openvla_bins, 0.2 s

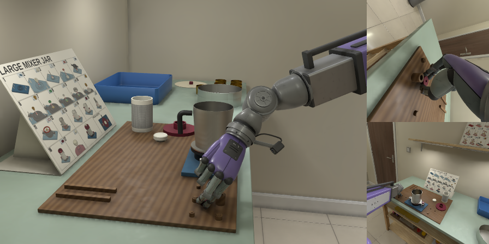R 47 157 772, -52 77 37, -24 28 -93, 22, tips 15 27 122, 23 63 123, 7 63 122, -8 28 66, -17 31 56. Base. Camera 406, 2 -95 -30

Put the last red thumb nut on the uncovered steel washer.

128 117 125 128 130 128 19 128 128 128 128 128 128 128 128 128 128 128 127 128 128 128 128 128 128
